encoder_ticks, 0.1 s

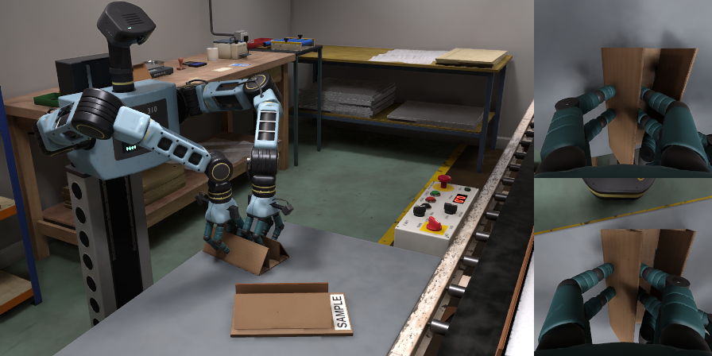R joints 115 10 -131 92 -59 52 152, 461 -23 32, 0 8 -100, -1 100 8, 23, tips 19 -19 129, 19 20 131, -19 20 131, -19 -18 128. L joints 104 13 -122 75 -65 63 -38, 528 44 32, 1 -8 -100, 0 -100 8, 21, tips 18 20 130, 19 -17 128, -19 -17 128, -19 20 130. Torso joints 596. Base. Camera 1392 -912 708, -62 70 -36, 75 66 -2
3357,2162,554,3096,1376,2641,3777,23,19,-19,129,19,20,131,-19,20,131,-19,-18,128,3232,2193,655,2899,1313,2763,1618,21,18,20,130,19,-17,128,-19,-17,128,-19,20,130,596,0,0,2048

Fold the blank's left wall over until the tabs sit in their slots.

3357,2176,555,3103,1379,2637,3771,32,19,-26,130,19,28,131,-19,27,130,-19,-26,129,3232,2209,659,2908,1316,2757,1611,31,18,27,130,19,-25,129,-19,-25,129,-19,27,131,595,0,0,2048
